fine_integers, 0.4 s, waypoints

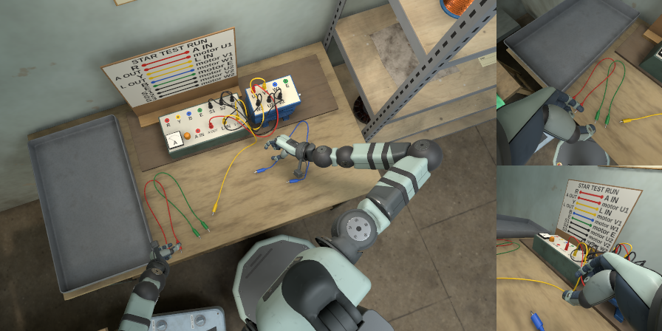R 413 -295 964, 33 48 -81, 94 -20 26, 18, tips 13 18 105, 13 60 105, 5 37 62, -8 34 56. L 428 151 1012, -7 -75 -65, -57 -51 65, 17, tips 13 -19 104, 13 -60 105, 5 -37 62, -8 -34 56. Base. Camera 220 25 2268, 16 -17 -97, -74 -68 0
41326,-29469,96358,-21519,-18777,-8877,1798,1260,1790,10499,1254,6014,10543,544,3682,6204,-844,3371,5556,42816,15139,101173,21814,-7152,2368,1707,1284,-1880,10422,1306,-6021,10532,472,-3674,6232,-816,-3376,5592,0,0,0

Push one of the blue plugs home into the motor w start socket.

39772,-28741,89226,-22090,-15004,-9131,1743,1266,1858,10502,1226,6051,10544,463,3687,6223,-872,3374,5577,42849,15129,101160,21806,-7147,2367,1736,1299,-1867,10422,1298,-6067,10528,463,-3677,6244,-815,-3382,5542,-2,-1,0
